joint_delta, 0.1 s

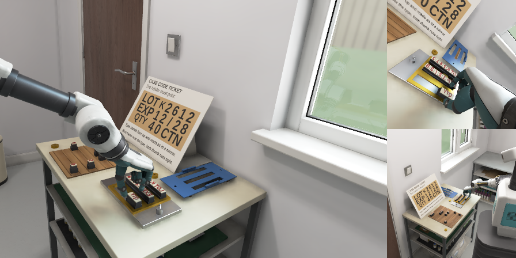R joints -14 61 61 81 -28 -16, 293 -701 62, -1 0 -100, 94 -33 0, 20, tips 15 22 125, 15 72 125, 7 43 66, -10 40 59, -22 41 54. Torso joints 461. Base. Camera -184 -1095 458, 85 42 -33, 48 -87 11

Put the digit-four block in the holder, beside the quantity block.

R366528655302568793501t500499500i500500500m499500506r500500503l501498505 B500500500
